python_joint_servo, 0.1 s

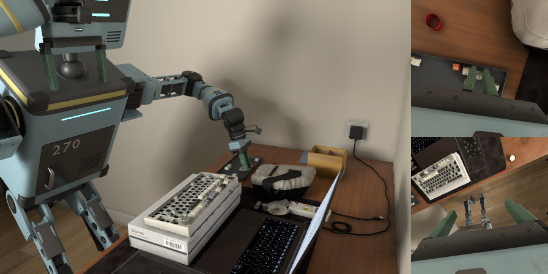R joints 157 32 -78 95 -53 116 -105, 400 -149 1216, 1 0 -100, 0 -100 0, 110. L joints 98 91 -88 112 -108 57 36, 436 518 782, 30 5 -95, 17 -99 0, 15. Torso joints 358. Base. Camera 1073 -561 1319, -59 75 -31, 79 61 -2
right.servo_j([2.749, 0.557, -1.358, 1.653, -0.924, 2.018, -1.832])
right.gripper.move(0.110)
left.servo_j([1.714, 1.596, -1.528, 1.951, -1.887, 0.990, 0.630])
left.gripper.move(0.015)
torso.move(0.358)
base.move(0.000, 0.000, 0.000)

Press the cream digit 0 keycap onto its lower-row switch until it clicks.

left.servo_j([1.749, 1.570, -1.468, 1.985, -1.841, 1.118, 0.471])
left.gripper.move(0.013)
